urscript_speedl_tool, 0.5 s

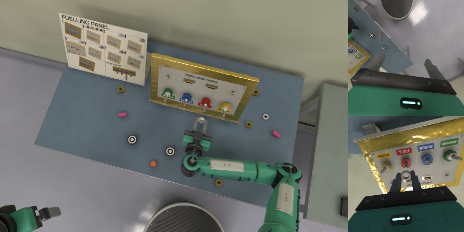R 115 1118 275, 25 32 91, -96 0 27, 26. L -340 691 -80, 0 100 0, -91 0 -43, 110. Base. Camera 1324, 0 97 26, 100 0 0

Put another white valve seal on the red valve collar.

speedl(in_tool([-0.001, 0.001, 0.024, 0.00, -0.02, 0.01]), a=5) # right
rq_move(255) # right
speedl(in_tool([0.001, -0.002, -0.001, 0.00, 0.00, 0.00]), a=5) # left
rq_move(0) # left
set_base([0.000, 0.000, 0.000])
